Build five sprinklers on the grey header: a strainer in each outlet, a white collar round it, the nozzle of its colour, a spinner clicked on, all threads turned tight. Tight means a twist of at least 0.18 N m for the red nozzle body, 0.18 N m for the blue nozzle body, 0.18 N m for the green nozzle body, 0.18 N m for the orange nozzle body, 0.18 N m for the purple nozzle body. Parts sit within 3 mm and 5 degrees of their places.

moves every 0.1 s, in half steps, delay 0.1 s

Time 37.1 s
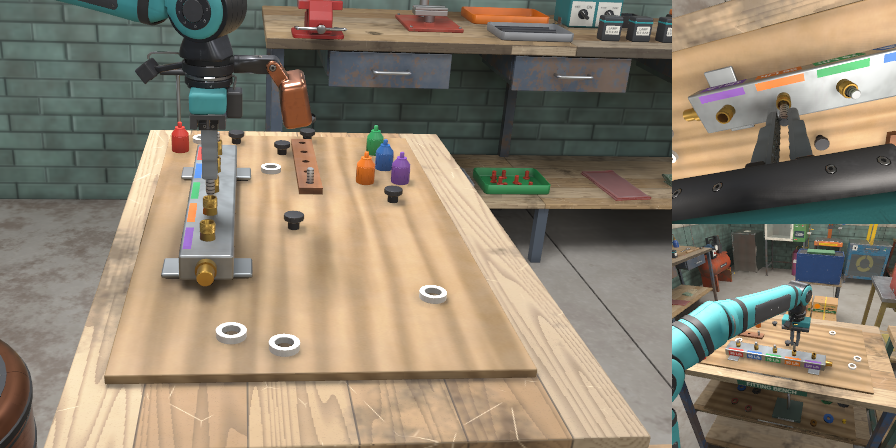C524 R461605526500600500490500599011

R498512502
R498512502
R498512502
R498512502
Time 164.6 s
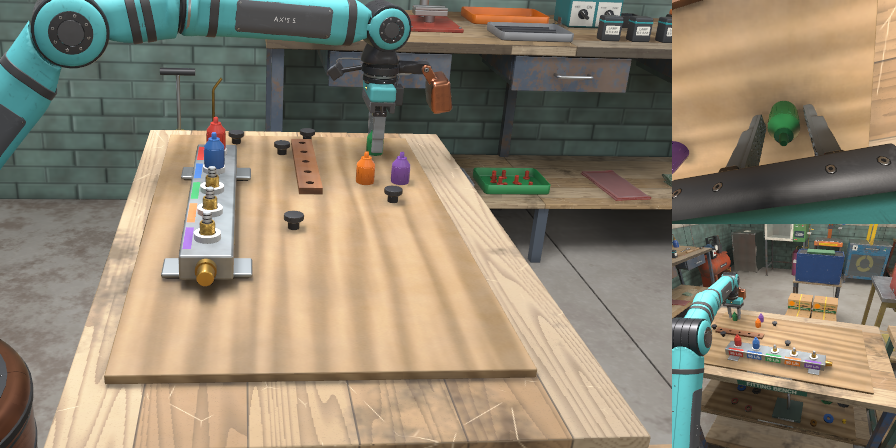C524 R526628637500600500490500600045

hold
hold
R498496498500500500478
hold
hold
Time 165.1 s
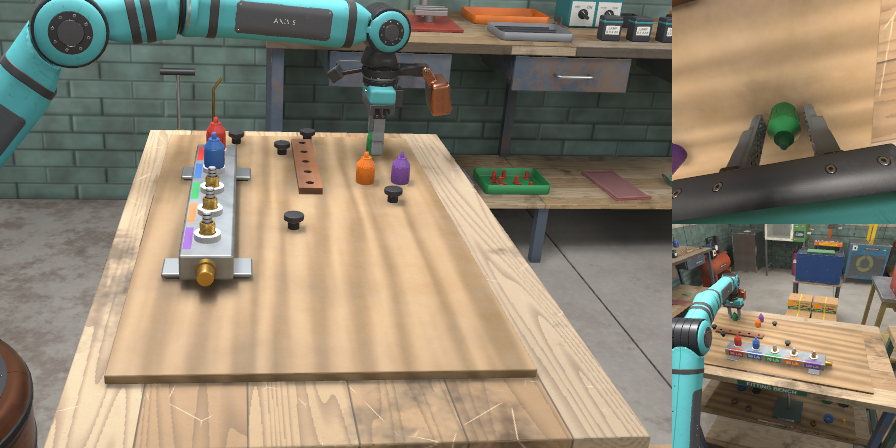C524 R526629637500600500490500600035

hold
R495490495
R490476488
R479460472
R464452451
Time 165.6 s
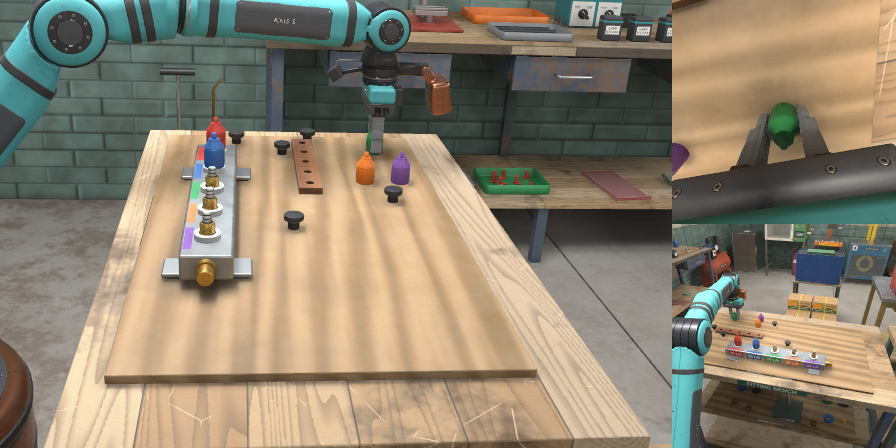C524 R526628636500600500490500600031

R448450430
R434452415
R428454406
R424458401
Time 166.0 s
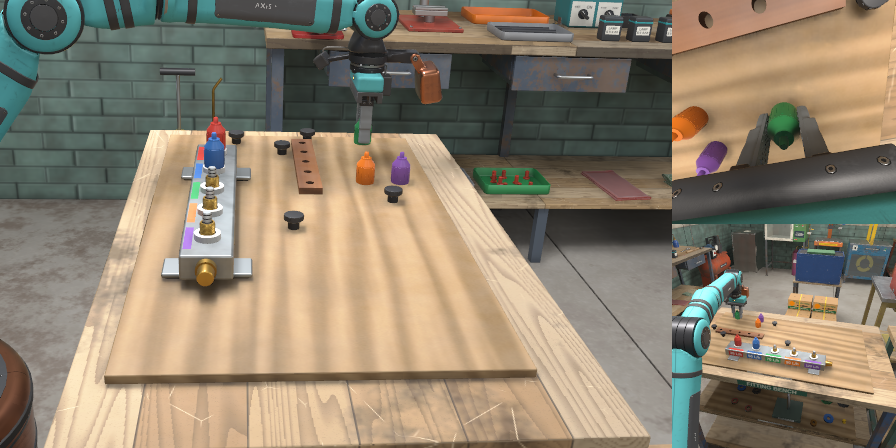C524 R516619623500600500490500600031

R425462399
R423464399
R423466399
R423468399
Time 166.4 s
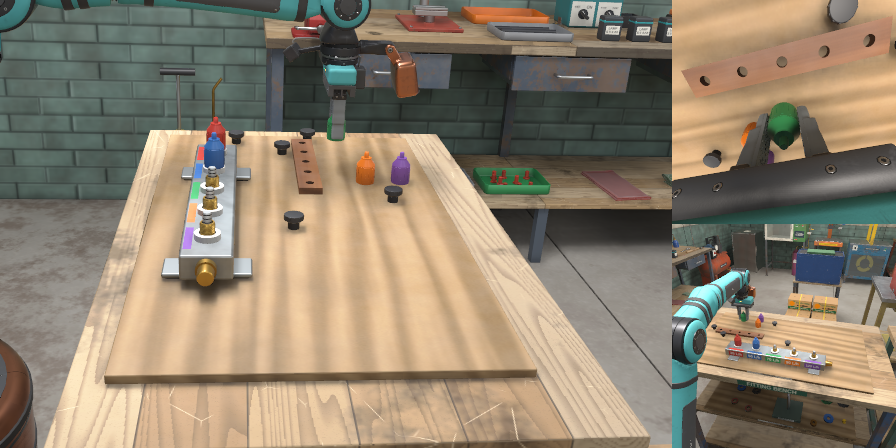C524 R505613608500600500490500600031

R423470399
R423470399
R423472399
R423474399
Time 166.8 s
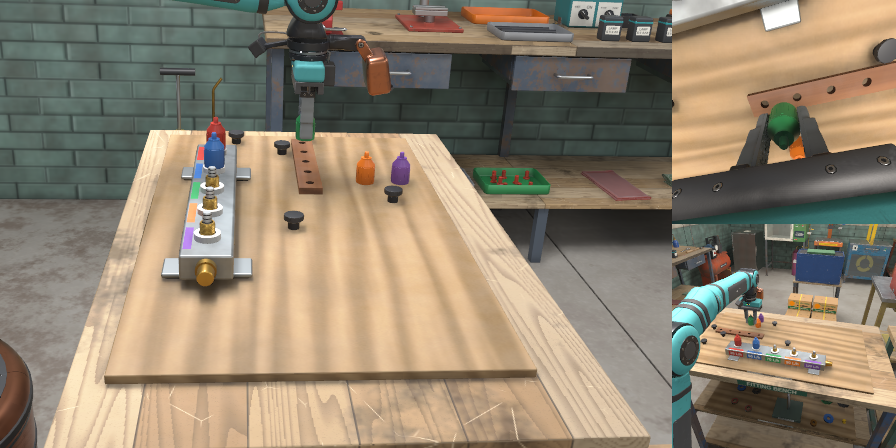C524 R490607588500600500490500600031

R423476399
R423478399
R421480398
R421484398
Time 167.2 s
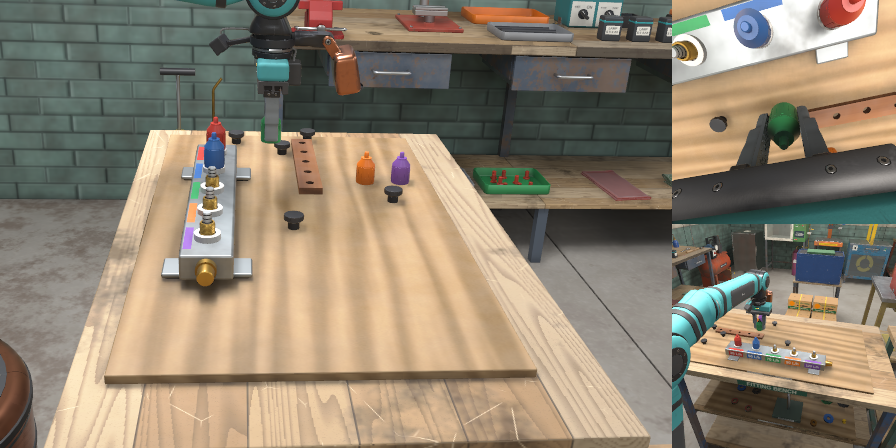C524 R478604573500600500490500600031

R424488403
R431494410
R444504427
R461516448
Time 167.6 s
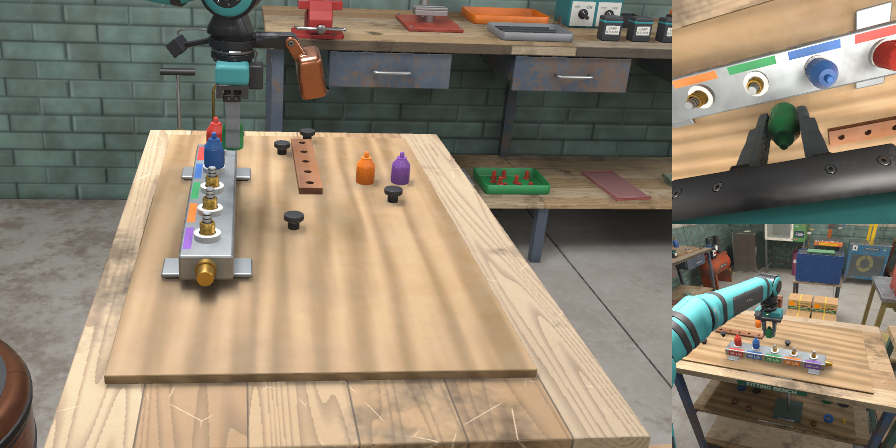C524 R464602555500600500490500600031

R475522469
R488520486
R493512495
hold
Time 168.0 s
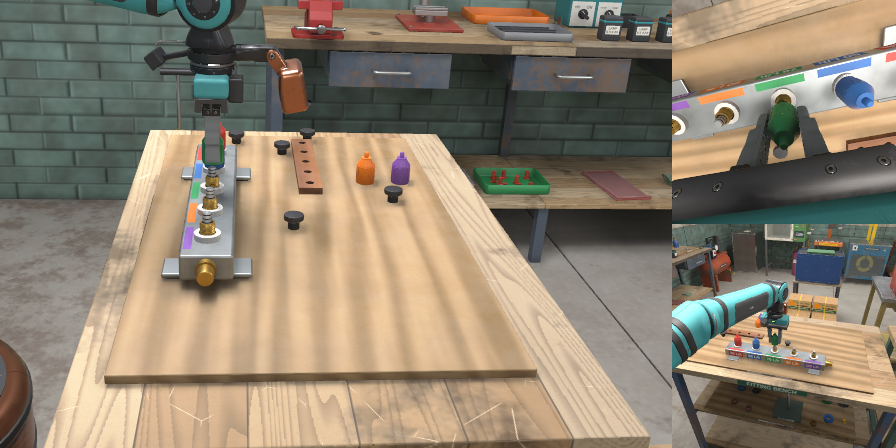C524 R459606548500600500490500600031

R498498502
hold
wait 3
R497498504
hold
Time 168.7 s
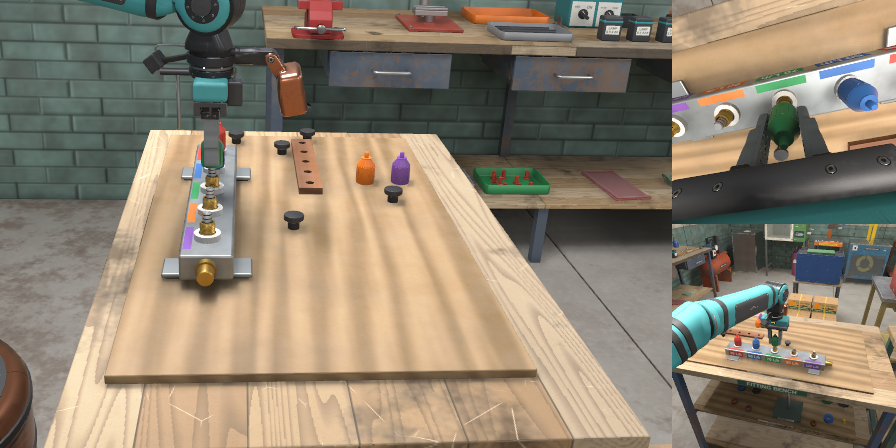C524 R459607548500600500490500600031

hold
hold
hold
R500500502
R500504502
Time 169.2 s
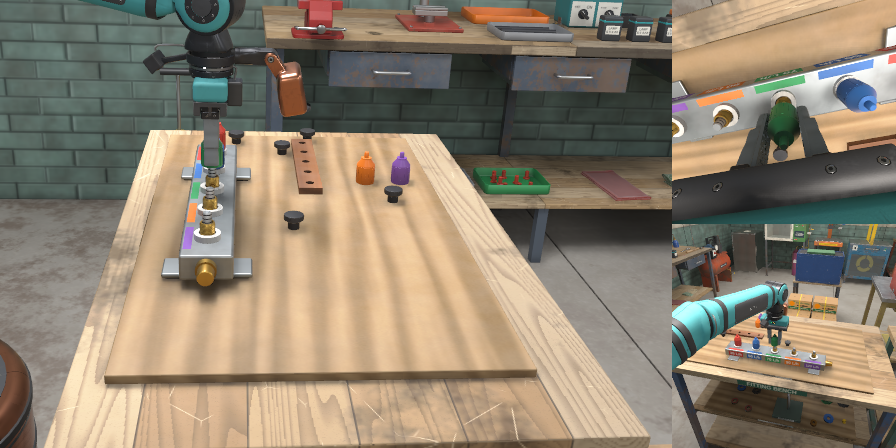C524 R459607548500600500490500600031

R500510502
R498512500
R498512500
R498512500
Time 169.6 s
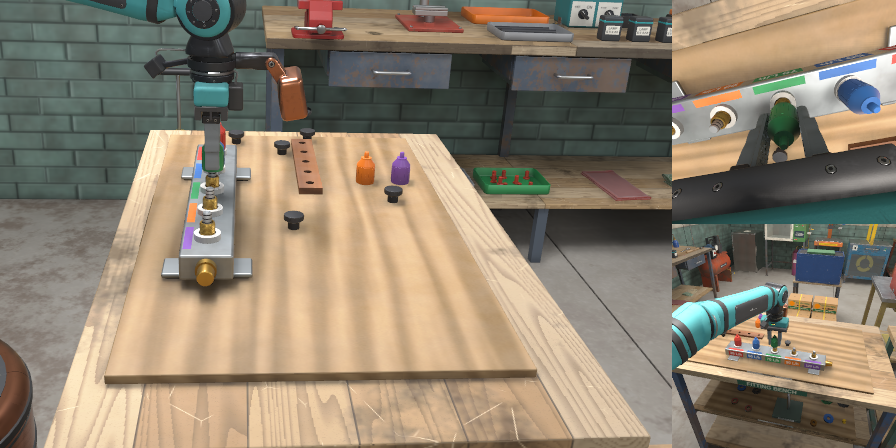C524 R459609548500600500490500600031

R498512502
R498512502
R498510502
R498510500
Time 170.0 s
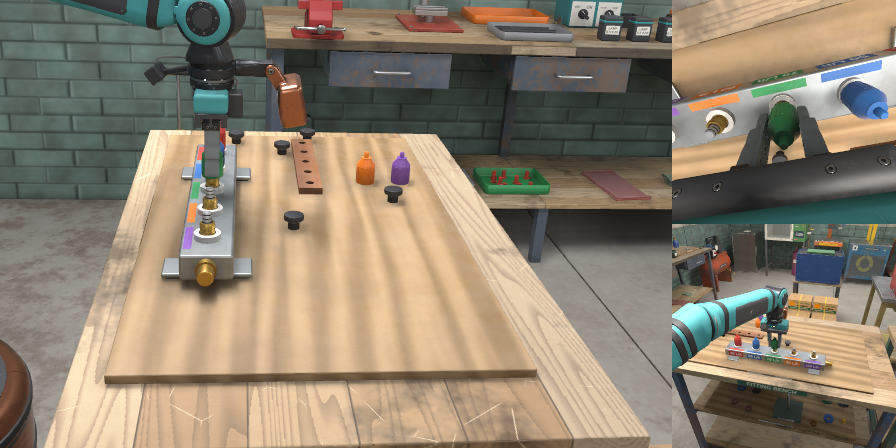C524 R459611548500600500490500600031

R498512500
R498514502
R498508502
hold
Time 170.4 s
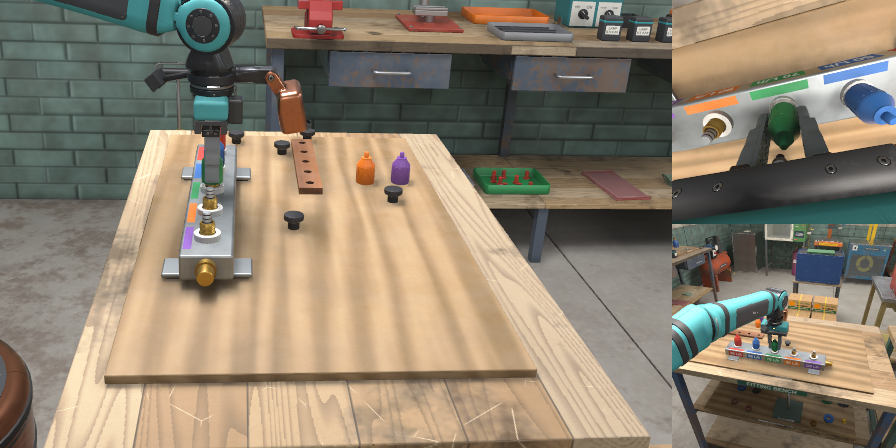C524 R459613548500600500490500600031

hold
R500500502500546498504
R500502502500592500500
R498502502500626500500
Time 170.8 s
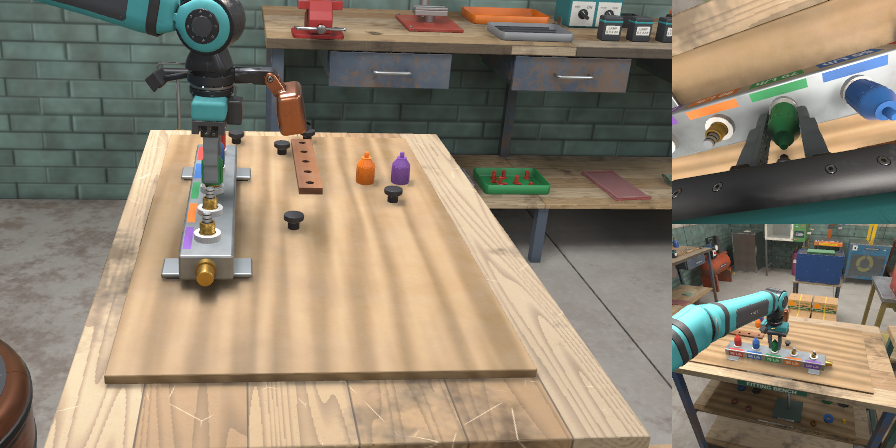C524 R459613548500600500504500600031

R498502502500634500500
R498502502500638500500
R498502502500638500500
R498502502500638500500
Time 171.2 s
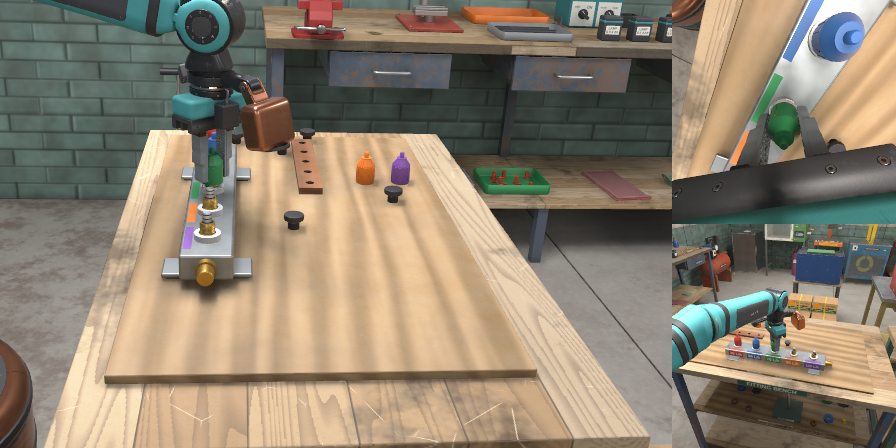C524 R459613548500600500576500565031

R498502502500636500500
R498500502500638500500
R498500502500638500500
R498500502500638500500
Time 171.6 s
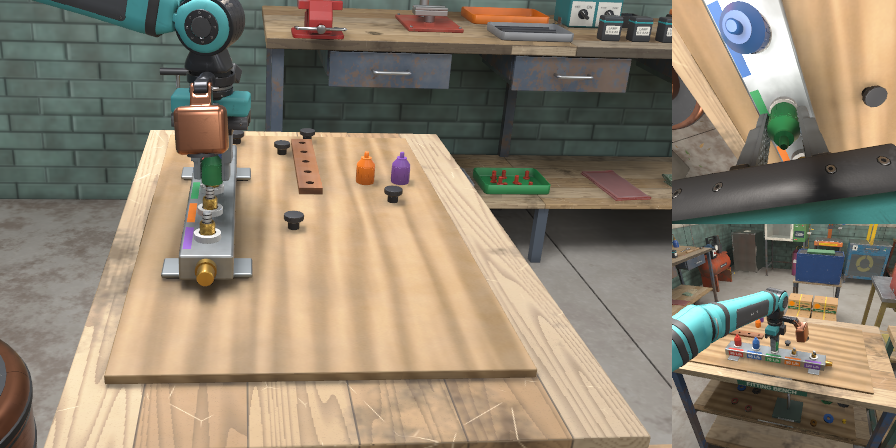C524 R459614548500600500599500488031

R498500502500634500500
R498500502500616500500
R496500501500594500500
R496500501500570500500
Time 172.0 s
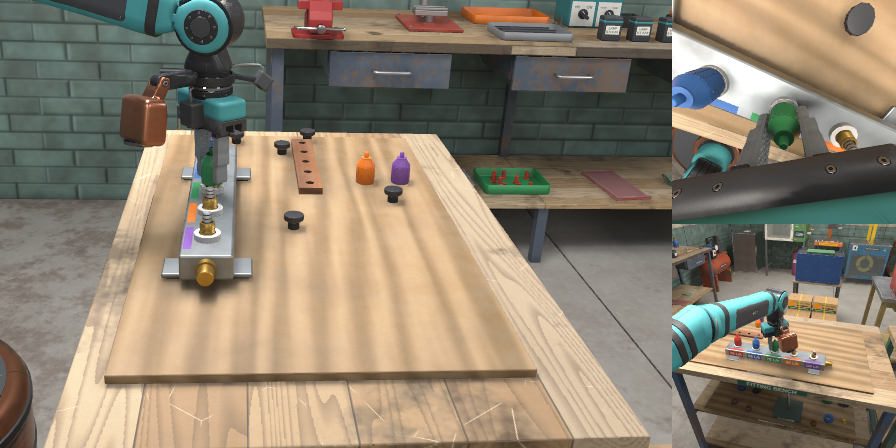C524 R459614548500600500563500422031

R496500501500550502510
R498500502500530502500
hold
hold
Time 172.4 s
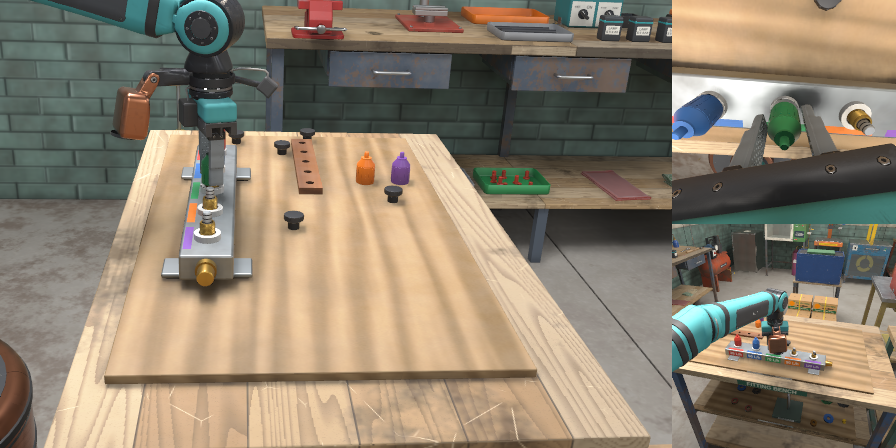C524 R459614548500600500538500408041

R498498502500494500500
R498498502500454498500
R498498502500410498500
R498496500500376500500
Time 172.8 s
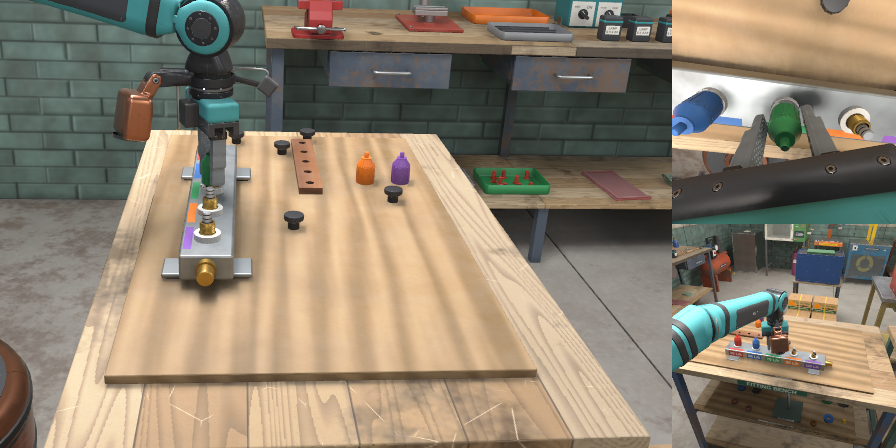C524 R459614548500600500558500419041

R498496500500366500500
R498498500500364500500
R498498502500364498500
R498498502500364498500
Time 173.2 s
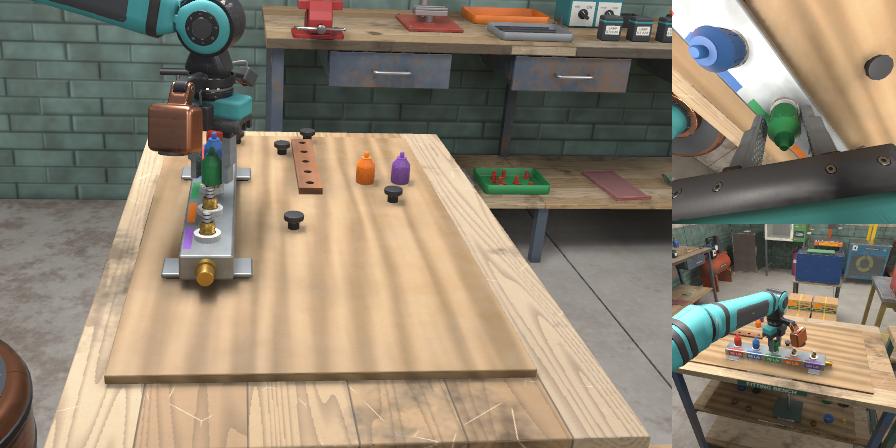C524 R459614548499600500597501477041

R498496502500364498500
R498496500500364498500
R498498500500364498500
R498498500500364498500
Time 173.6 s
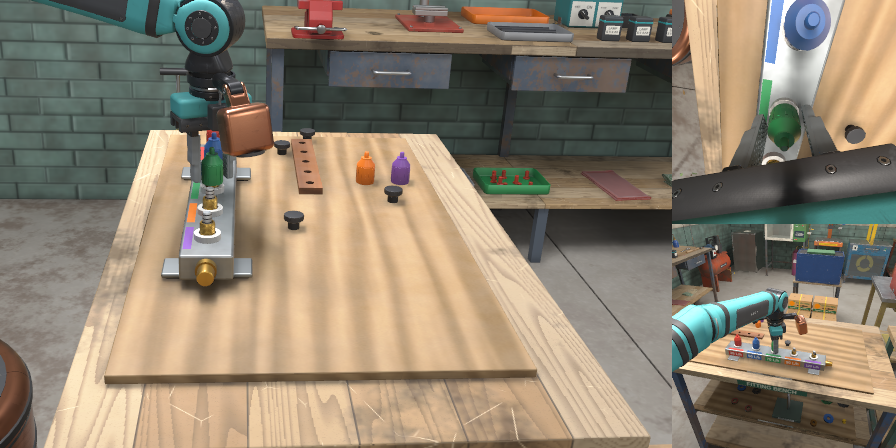C524 R459614548500600500582500557041

R498498502500364500500
R500496502500364500500
R500496502500364500500
R498498500500364498500
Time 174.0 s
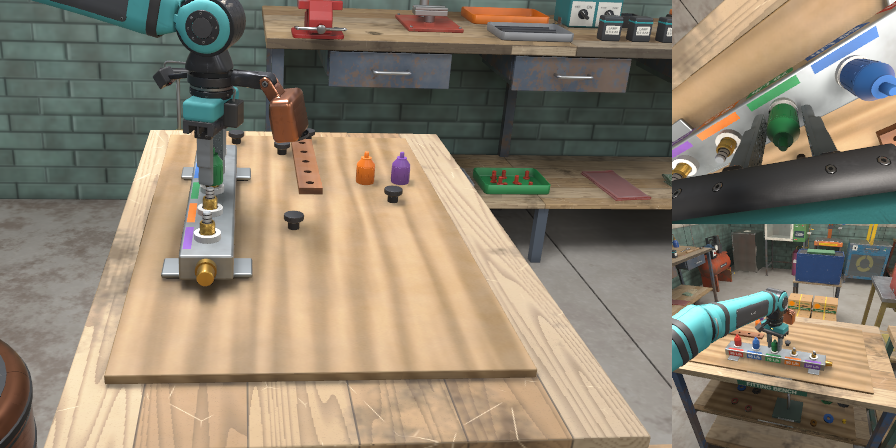C524 R459614548499600500512500599041

R498498500500366498500
R498498500500366500500
R500496500500364500500
R500498500500364500500
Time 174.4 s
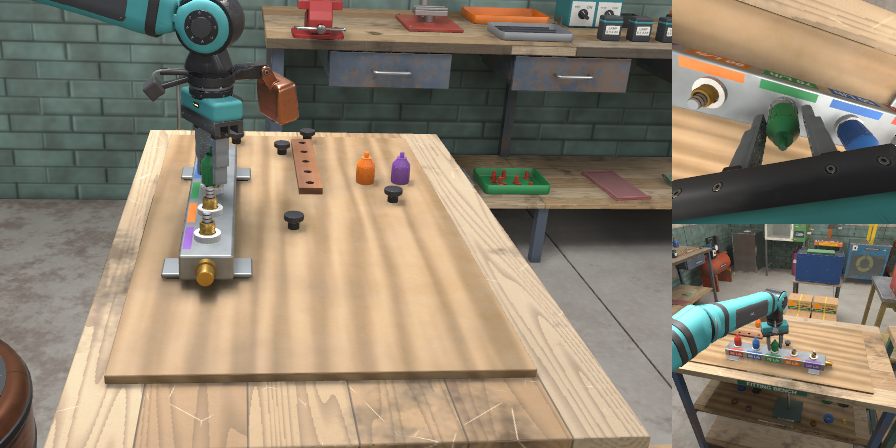C524 R459614548500600500435500576041

R498498500502364500500
R498498502502364500500
R498496502500364500500
R498496502500364500500
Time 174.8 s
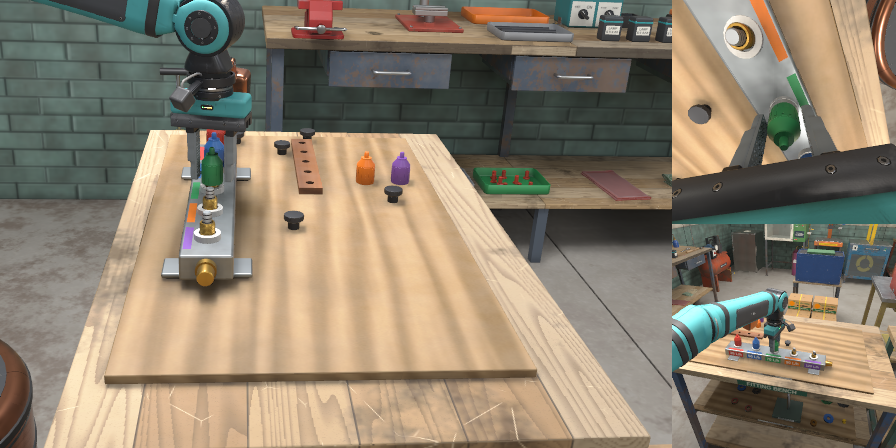C524 R459614548500600500400500502041

R498496500500364500500
R498498500500364502500
R500498500500372500500
R500498502500412500500
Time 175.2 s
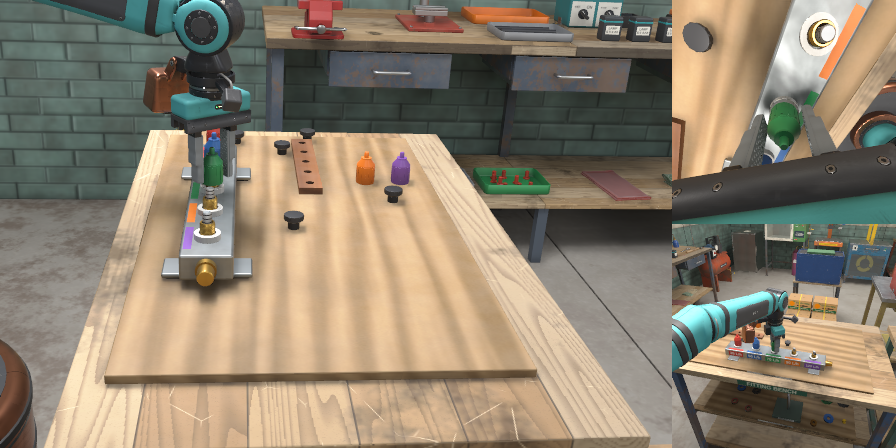C524 R459614548500600500431500427041

R498498502500456500500
hold
R498498502498498500485
hold
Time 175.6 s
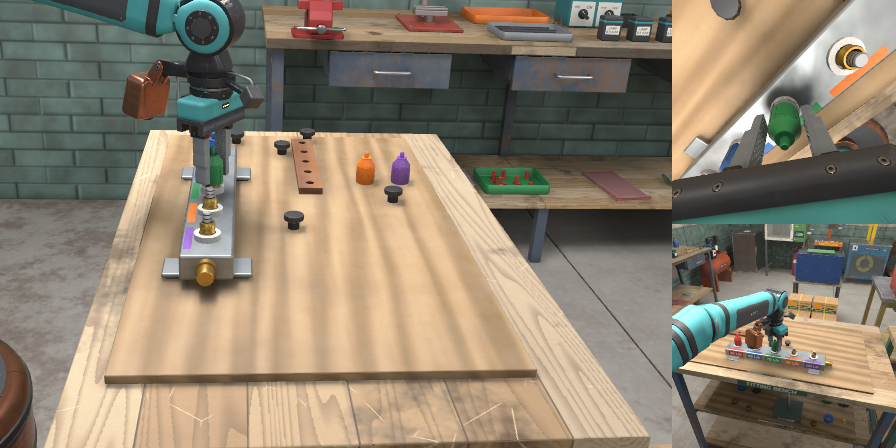C524 R459614548500600500455500411041

hold
hold
R500496502500508500500
R500498502500546500500
R500498502500592500500
